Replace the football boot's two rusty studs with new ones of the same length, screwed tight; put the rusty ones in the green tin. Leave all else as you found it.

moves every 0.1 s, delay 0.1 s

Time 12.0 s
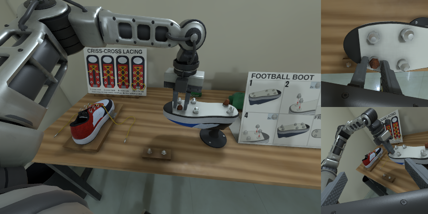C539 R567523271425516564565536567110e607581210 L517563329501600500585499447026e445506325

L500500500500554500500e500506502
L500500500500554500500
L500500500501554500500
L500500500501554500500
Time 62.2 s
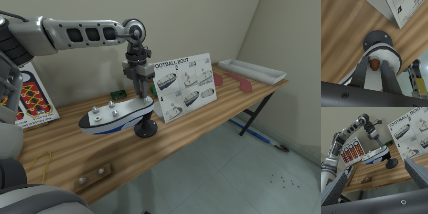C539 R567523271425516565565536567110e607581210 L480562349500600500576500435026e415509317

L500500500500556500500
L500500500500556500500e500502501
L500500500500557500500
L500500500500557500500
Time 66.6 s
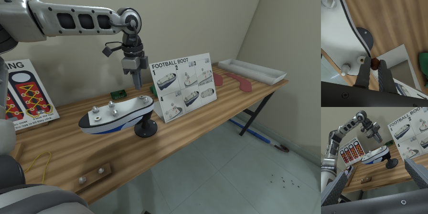C539 R567523271425516565565536567110e607581211 L476557358501599510514490598016e415501314

L476524548517494498500
L475524547517494498500
L473524545516494498500e487523500
L470523543514494499500e489522500
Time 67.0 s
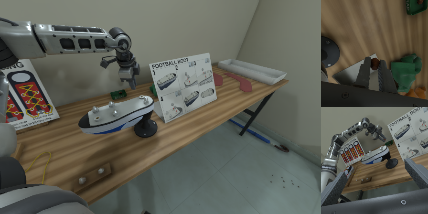C539 R567523271425516564565536567110e607581210 L464569380502593536504464593016e408512314

L467523541513494499500
L465522539512495500500
L463522536510495500500e493521500
L461521534508494500500e496518501
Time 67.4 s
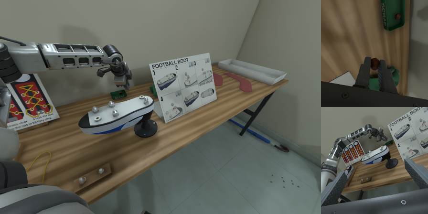C539 R567523271425516565565536567110e607581210 L449578397499586551497449586016e405520314

L460521532507494500500
L462518528506495501500
L466516524505495501500
L472513519504496501500
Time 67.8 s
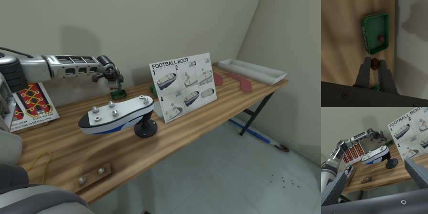C539 R567523271425516565565536566110e607581210 L435586408495582557491442581016e404524314

L478510514503497501500
L488505508
L496502503
hold
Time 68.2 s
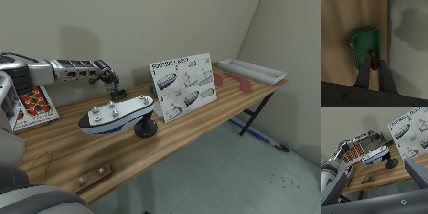C539 R567523271425516565565536567110e607581210 L427589413492580560489440579016e406527316

hold
L492506509
L484513517
L486521516
L492524511
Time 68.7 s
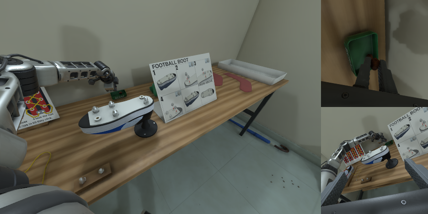C539 R567523271425516565565536566110e607581210 L423593418492580560489440579016e410530318

L496522506
L499516504500500500510
L500508502
L500503500
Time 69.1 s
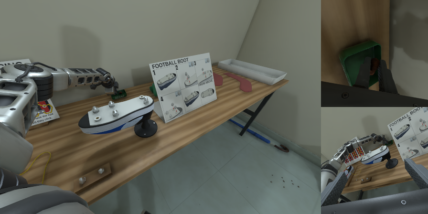C539 R567523271425516565565536566110e607581210 L422601420492580560489440579026e413534321

hold
hold
hold
hold
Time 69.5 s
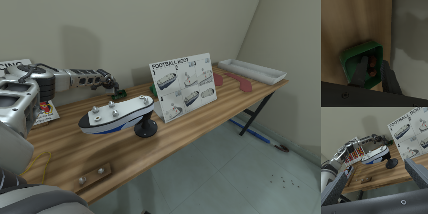C539 R567523271425516564565536567110e607581210 L422602420492580560489440579026e413534321

L500484497
L502467492
L507457484500502501500e480476487
L513458477499504502500
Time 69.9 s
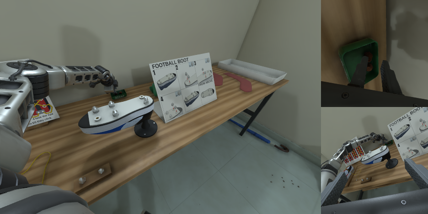C539 R567523271425516564565536567110e607581210 L423593418492580560489440579026e408528317

L521465469498507503500
L527473463498510504500
L531477460499512504500
L531478459499512504503
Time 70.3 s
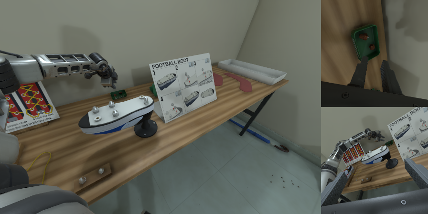C539 R567523271425516564565536567110e607581210 L430580406495580559499441580026e400524311

L531478459498512504500
L532477460498512505500
L532478460498512505500e494494492
L532478459498512504500
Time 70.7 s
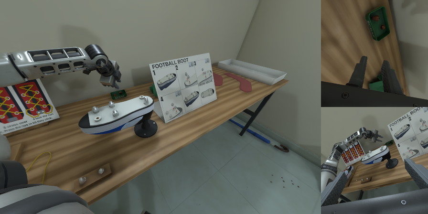C539 R567523271425516564565536567110e607581210 L445568387500581559520442579029e393523304

L532479458498512503500
L532480458498512503500
L533481458497512503500
L534482457497513503500
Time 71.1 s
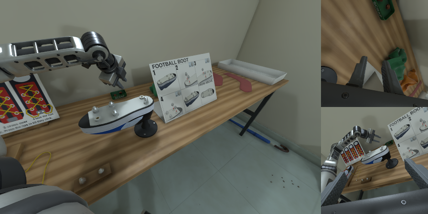C539 R567523271425516564565536567110e607581210 L458559369506582557536445576029e393521303

L534484456496513503500e508485505
L534485456496513502500e510481505
L534486456496513502500
L534487455495513501500
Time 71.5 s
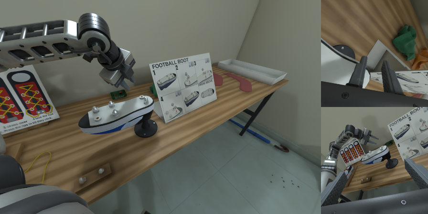C539 R567523271425516564565536567110e607581210 L471553352512585552550450571029e395516304

L534488455495514501500
L535489455495514500500
L535489455495514500500e521476507
L535488455495514499500e523474505
